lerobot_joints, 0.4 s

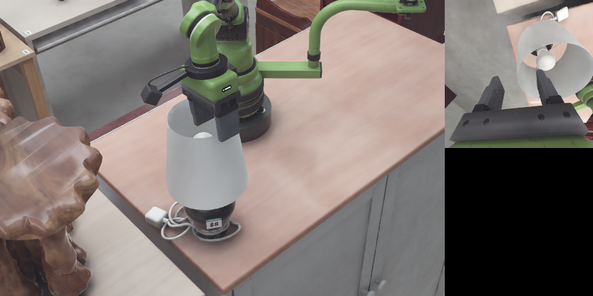R joints 1 39 48 -29 105 -167, 400 5 317, 9 8 -99, -73 -67 -12, 60. Camera 1213 123 978, -75 -10 -66, -8 99 -5
{"j1.pos": 1.3, "j2.pos": 39.3, "j3.pos": 48.3, "j4.pos": -28.7, "j5.pos": 105.5, "j6.pos": -167.2, "grip.pos": 64}

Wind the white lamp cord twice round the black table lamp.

{"j1.pos": 1.2, "j2.pos": 30.0, "j3.pos": 49.4, "j4.pos": -35.3, "j5.pos": 116.1, "j6.pos": -158.7, "grip.pos": 64}
